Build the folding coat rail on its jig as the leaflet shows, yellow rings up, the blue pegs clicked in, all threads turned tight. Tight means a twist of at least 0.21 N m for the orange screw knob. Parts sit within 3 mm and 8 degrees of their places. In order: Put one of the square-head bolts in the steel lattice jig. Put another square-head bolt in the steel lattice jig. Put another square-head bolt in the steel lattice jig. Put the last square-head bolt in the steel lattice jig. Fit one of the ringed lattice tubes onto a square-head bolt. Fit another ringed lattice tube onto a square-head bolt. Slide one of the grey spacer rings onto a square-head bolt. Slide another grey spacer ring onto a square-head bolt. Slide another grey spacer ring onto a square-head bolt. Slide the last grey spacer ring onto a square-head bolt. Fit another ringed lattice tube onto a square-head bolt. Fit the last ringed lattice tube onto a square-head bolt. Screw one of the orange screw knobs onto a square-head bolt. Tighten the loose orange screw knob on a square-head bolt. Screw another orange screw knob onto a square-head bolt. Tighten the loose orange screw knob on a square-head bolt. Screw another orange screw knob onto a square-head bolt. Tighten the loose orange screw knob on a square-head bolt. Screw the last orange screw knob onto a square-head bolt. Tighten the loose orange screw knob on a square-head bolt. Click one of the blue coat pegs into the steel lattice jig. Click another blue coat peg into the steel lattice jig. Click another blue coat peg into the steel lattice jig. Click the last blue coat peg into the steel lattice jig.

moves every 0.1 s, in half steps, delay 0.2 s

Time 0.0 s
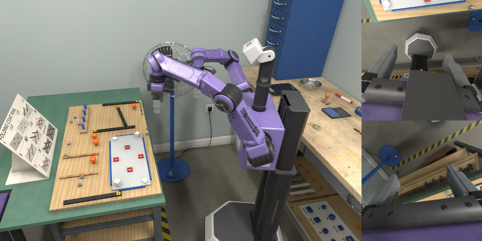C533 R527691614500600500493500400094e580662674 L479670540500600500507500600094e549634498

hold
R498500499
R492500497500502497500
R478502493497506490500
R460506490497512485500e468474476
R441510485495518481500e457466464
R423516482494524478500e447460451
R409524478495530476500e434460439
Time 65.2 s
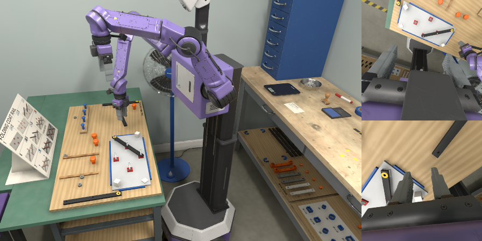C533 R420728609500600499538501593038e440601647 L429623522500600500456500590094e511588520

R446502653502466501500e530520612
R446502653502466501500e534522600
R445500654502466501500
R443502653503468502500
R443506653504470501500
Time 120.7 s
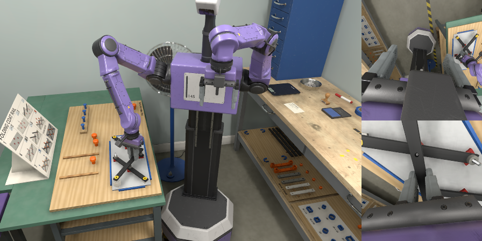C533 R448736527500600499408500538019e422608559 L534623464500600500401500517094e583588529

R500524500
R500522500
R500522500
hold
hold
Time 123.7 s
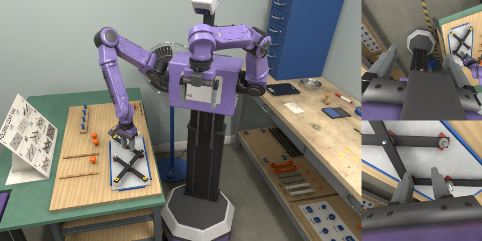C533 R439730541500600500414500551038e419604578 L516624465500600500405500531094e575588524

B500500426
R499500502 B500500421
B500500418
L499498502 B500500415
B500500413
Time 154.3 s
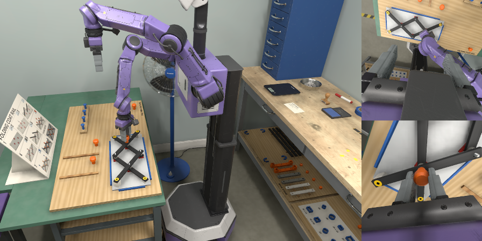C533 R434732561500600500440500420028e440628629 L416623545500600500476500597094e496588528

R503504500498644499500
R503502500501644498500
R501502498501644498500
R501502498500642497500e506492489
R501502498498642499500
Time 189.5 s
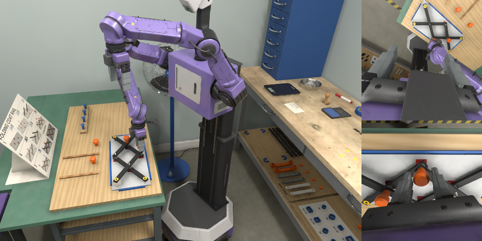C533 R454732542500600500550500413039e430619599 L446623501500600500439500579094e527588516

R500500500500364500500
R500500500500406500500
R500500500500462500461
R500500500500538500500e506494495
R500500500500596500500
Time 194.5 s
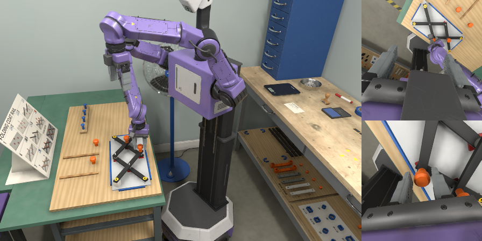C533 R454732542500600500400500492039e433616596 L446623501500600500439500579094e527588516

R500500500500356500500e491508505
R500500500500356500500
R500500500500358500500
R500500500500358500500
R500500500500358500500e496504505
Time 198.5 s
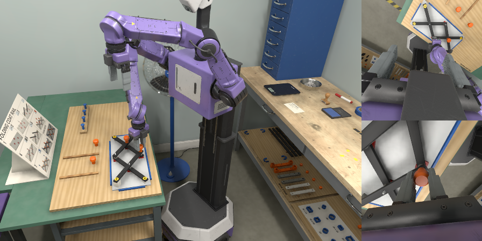C533 R454732542501600500575500566028e443609590 L447623501500600500439500579094e527588516

hold
R498504499499502502500
hold
hold
hold
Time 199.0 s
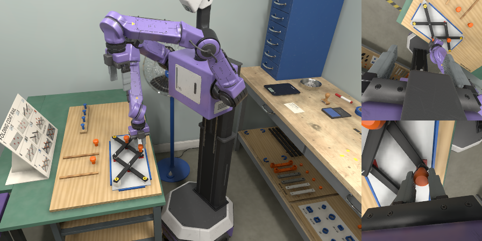C533 R454732542500600500592500540028e447608588 L447623501500600500439500579094e527588517

R498502499500450500511
R498500499500400500500
R500500500500364500500
R500498500499358502500
R502500501500358500500e472516516
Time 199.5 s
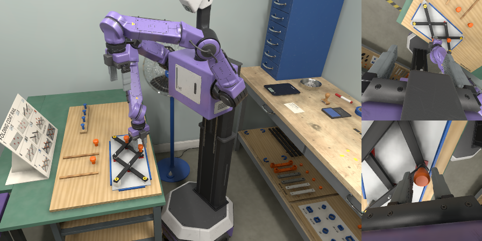C533 R454733542500600500572500570039e444609589 L447624501500600500439500579094e527588516

R500500500500358500500
R501500498500358500500
R498498499500358500500
R500500500500358500500e481514511
R500500500500358500500
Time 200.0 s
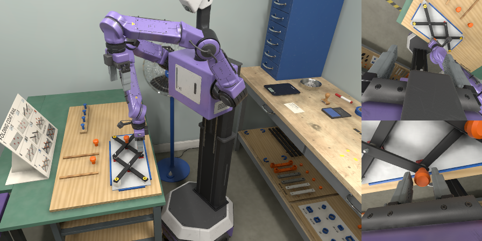C533 R454732542500600500469500595039e437613593 L447623501500600500439500579094e527588516

R500500500500358500500
R500500500500358500500e487510510
R500500500500358500500
R500500500500358500500
R500500500500358500500e490508507
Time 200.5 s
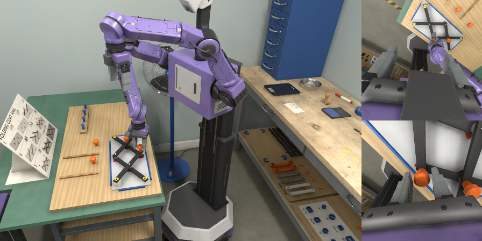C533 R454732542500600500401500515039e433616596 L446623501500600500439500579094e527588516

R500500500500358500500
R502500501500358500500
R502500501500360500500
R500500500500358500500e495506504
R500500500500358500500
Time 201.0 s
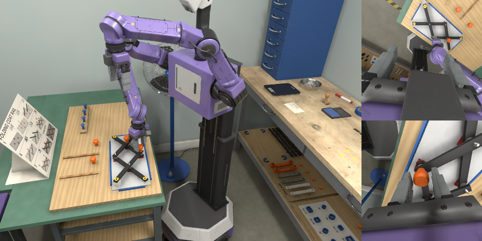C533 R454732542500600500442500418039e431618597 L446624501500600500439500579094e527588516

R500500500500358500500
R500500500500366500500
R500500500500408500500
R500500500500462500461
R500500500500536500500e506494495
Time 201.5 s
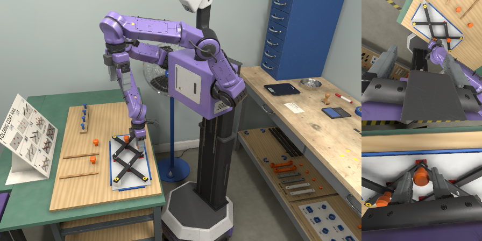C533 R454732542500600500544500410039e429620599 L446624501500600500439500579094e527588516

R500502500500594500500
R500502500500628500500
R500502500500638500500
R501502498501640498500e508494493
R501504498501642498500
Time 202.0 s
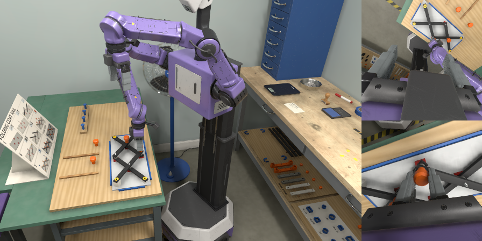C533 R454732542500600499511499401028e430619598 L447623501500600500439500579094e527588516

R501504498501642498500
R501504498500642500500
R501504498500642500500e509494492
R500504497501642498500
R500504497500640497500e512488491
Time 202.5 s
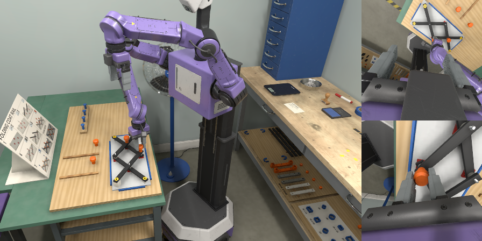C533 R454733543499600499411499454028e431618597 L447623501500600500439500579094e527588517

R500504497500640497500
R500504497500642500500
R500504497500642500500
R500504497500644500500e517488488
R498504499498636499500
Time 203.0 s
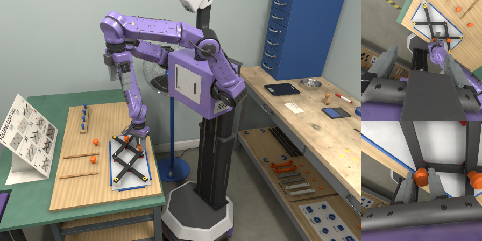C533 R454733542500600500418500557028e434616596 L447623501500600500439500579094e527588516

R500504500498596499500
R501504498500550500500
hold
hold
hold
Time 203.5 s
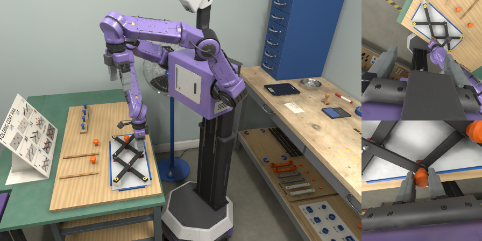C533 R454733542499600500476500597028e437614594 L447623501500600500439500579094e527588516

R501502498501506498516
hold
R498502499
hold
R499498502
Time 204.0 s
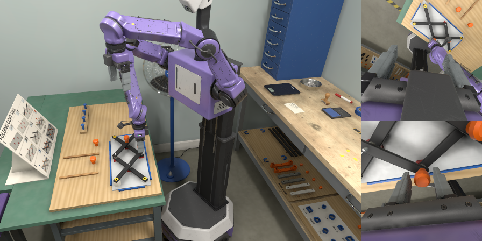C533 R454733542500600500478500598044e437614593 L446624501500600500439500579094e527588516

R502490501
R500480500
R501466498
R496456499500496500500
R478450496500480500500
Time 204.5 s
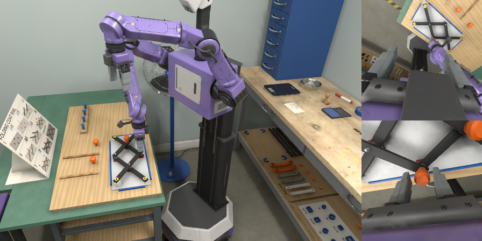C533 R454731542500600500479500598044e437613594 L446623501500600500439500579094e527588516

R452450493500460500500
R417464487500442500500e471506538
R388482482500430500500e466524532
R371496477500420500500e462538524
R367502476500410500500e464548518
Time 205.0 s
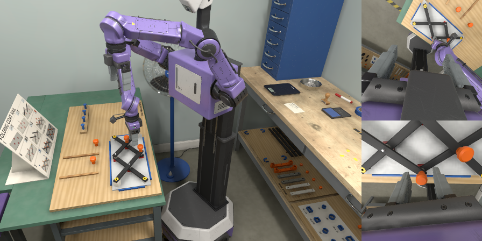C533 R444721540500600500454500589044e434610602 L447623501500600500439500579094e527588516

R367504476500406500500e467552510
R369508477499402502500e472556501
R371518477499404502500
R377532479499404502500
R398548482499410502500
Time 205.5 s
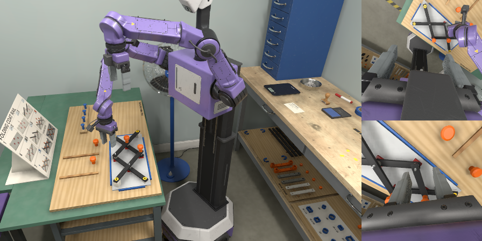C533 R414722535501600500408501539044e426621605 L446623501500600500439500579094e527588517

R424560484499416502500
R456558489499428502500
R479550494499440502500
R494530498499462502500
hold
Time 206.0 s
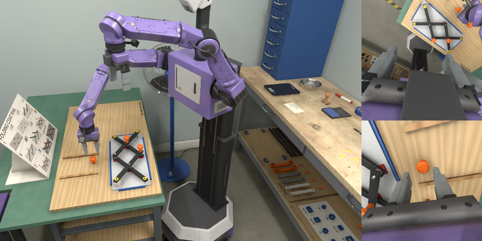C533 R395733531501600500403501476044e423637601 L446624501500600500439500579094e527588516

hold
R501500498
R501500498
hold
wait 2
R503500500
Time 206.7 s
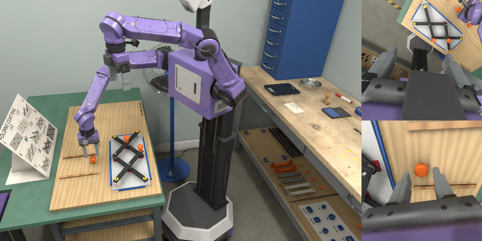C533 R395736531500600500407500464044e423640600 L446624501500600500439500579094e527588516

hold
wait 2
R500508500
R500520500
R500532500
R499538502
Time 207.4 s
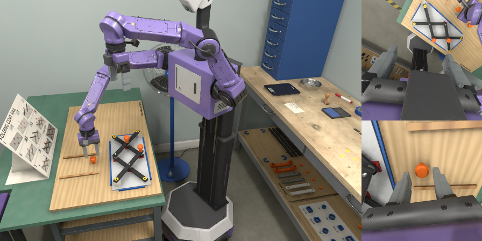C533 R395736531500600500407500464044e423640600 L446624501500600500439500579094e527588516

R499534502
R500526500
hold
R500504500500498503460
R500500500500498503460
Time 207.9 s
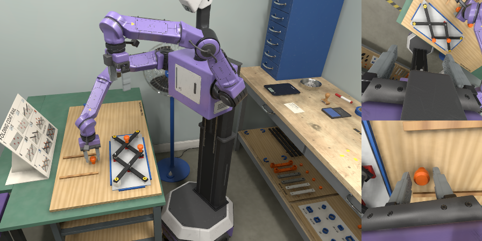C533 R395743531501600500407500464044e423645598 L446624501500600500439500579094e527588516

R500500500500500500472
hold
R500498500
R500484500
R502468501500494500500
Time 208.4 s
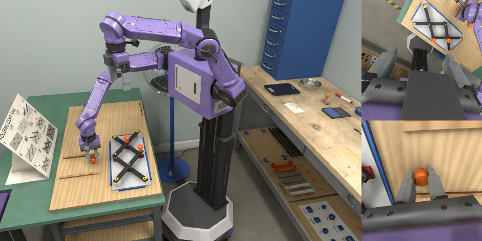C533 R395744531500600500407500464028e423646598 L446624501500600500439500579094e527588516

R506448499500474500500
R512436497500446500500
R534424488500420500500e504444508
R559422479502402501500
R586436470502388501500
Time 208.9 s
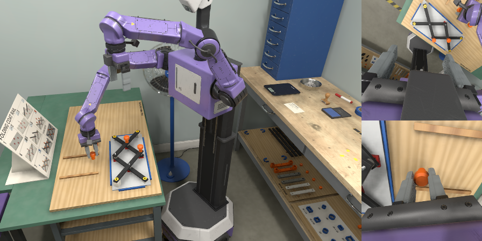C533 R397734531500600499416500446028e422641600 L446624501500600500439500579094e527588516

R604454464502378501500
R614476459501372498500
R616488458501368498500
R616496458501368498500e526492459
R612500460500372500500e529494456
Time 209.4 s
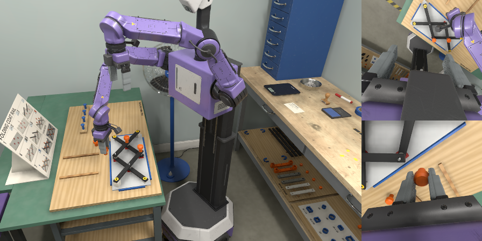C533 R417723524500600500491500400028e425630599 L447623501500600500439500579094e527588516

R600504466500380500500
R583508471500388500500
R557516481500402500500
R534522488498418499500
R514518495498448499500
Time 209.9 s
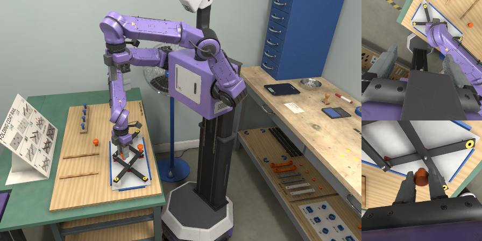C533 R440723516499600500576501435028e431629590 L447623501500600500439500579094e527588516

hold
hold
hold
R504508511
R507516518
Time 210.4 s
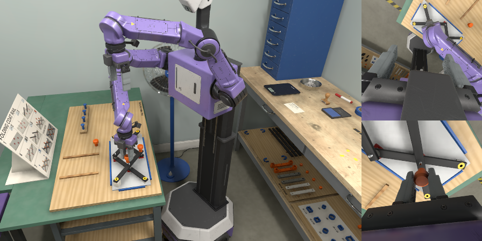C533 R443726515500600499592500461028e432632588 L446624501500600500439500579094e527588516

R505520516
R501516508
R500514503
R500514500
R500512500
